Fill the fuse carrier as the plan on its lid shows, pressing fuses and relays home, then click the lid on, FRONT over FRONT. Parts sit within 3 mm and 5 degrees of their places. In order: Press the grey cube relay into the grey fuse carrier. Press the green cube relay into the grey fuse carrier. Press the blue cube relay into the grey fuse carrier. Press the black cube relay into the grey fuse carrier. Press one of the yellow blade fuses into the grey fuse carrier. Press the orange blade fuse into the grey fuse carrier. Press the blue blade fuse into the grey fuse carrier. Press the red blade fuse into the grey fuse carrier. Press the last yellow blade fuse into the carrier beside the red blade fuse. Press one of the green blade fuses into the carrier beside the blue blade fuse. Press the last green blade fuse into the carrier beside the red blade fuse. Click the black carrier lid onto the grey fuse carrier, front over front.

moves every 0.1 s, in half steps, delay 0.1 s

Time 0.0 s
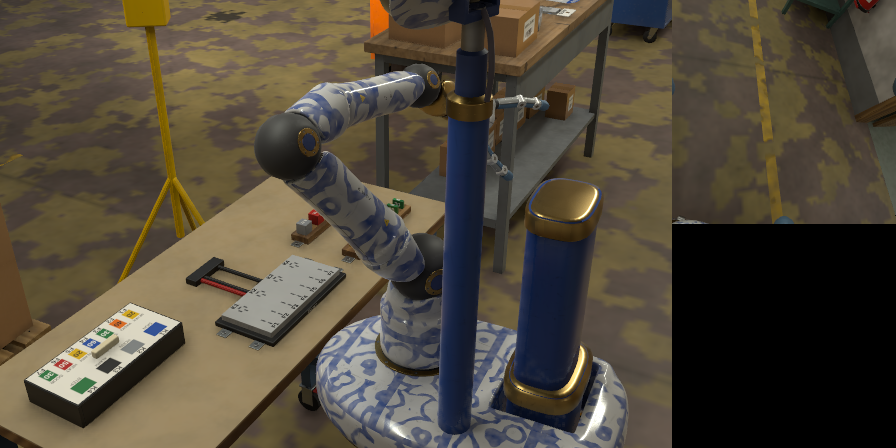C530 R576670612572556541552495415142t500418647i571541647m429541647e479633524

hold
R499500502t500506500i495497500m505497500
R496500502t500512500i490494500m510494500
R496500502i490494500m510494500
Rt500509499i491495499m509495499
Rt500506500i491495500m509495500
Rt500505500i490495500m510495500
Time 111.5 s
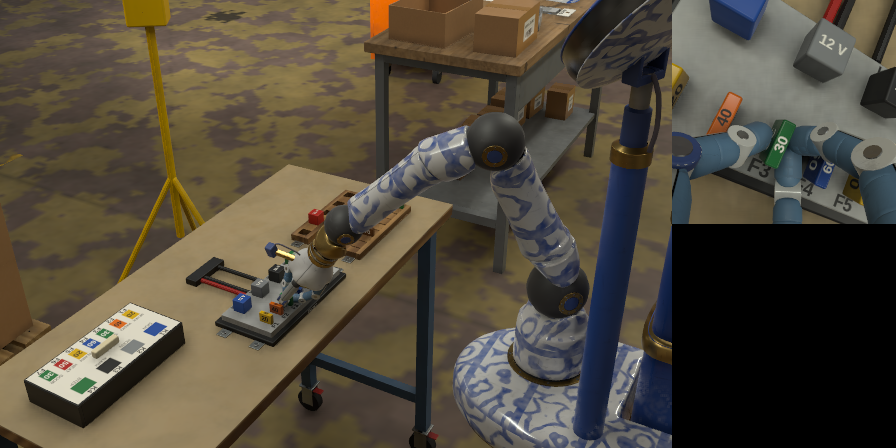C530 R468752602453583529553500585008t500483645i510506645m495506644e561652565

R500466503t500499499
R510454517
R523452536t500501500i502501500m498501500
R539464563t500499502i505503502m492503502
R551480584502500501500i506503502m491503502
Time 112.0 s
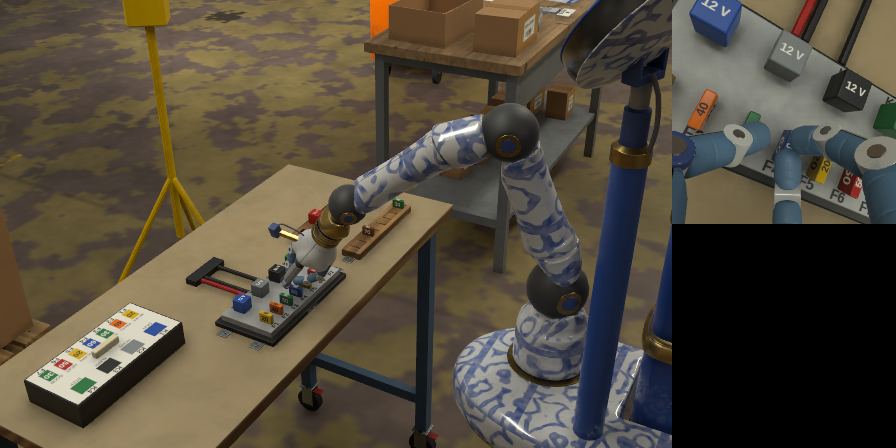C530 R471742607453583529553500585012t500482644i511507644m493507644e567650568

R555492594t500499502i505502502m492503502
R557496595m495501501
R559498597t500500501i502500501
R560500595
R559500597t500499500m499500500
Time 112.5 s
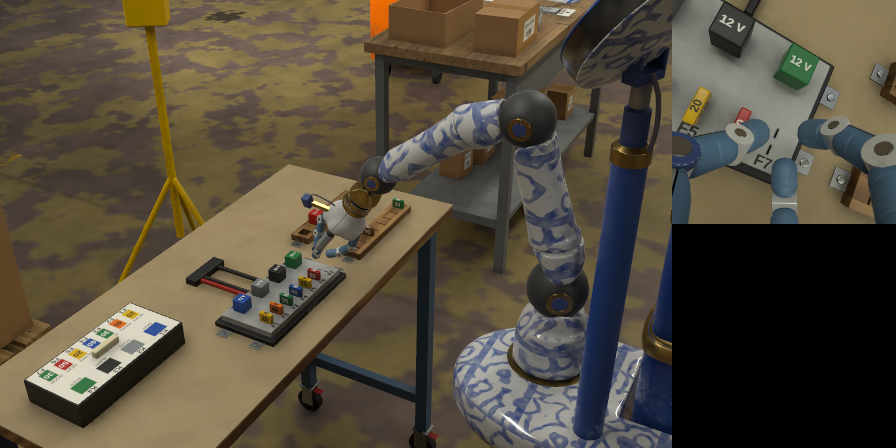C530 R486741631453583530553500585023t500480646i516510647m484510646e576647576

R559500597
R559500597
R559500597
R559502597
R560500595502498501500
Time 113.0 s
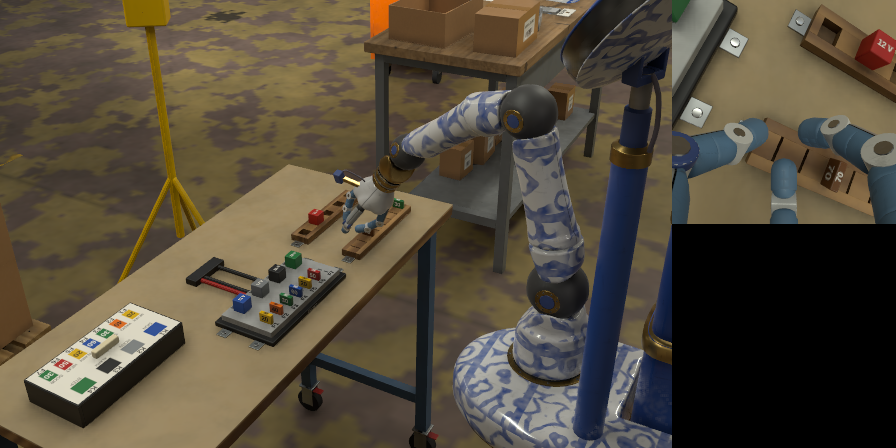C530 R502741657453583529553500585024t500480646i517510647m483510646e578648584

R560500595
R557500595
R557502595
R558500594
R558502594
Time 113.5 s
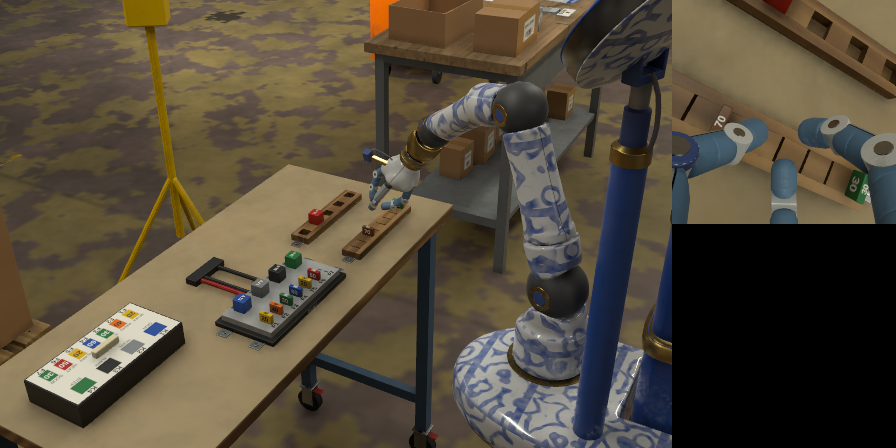C530 R516741680452583529552500586024t500480646i517510647m483510646e576651596

R556504590
R548512577
R538520560
R520528537
R510528517
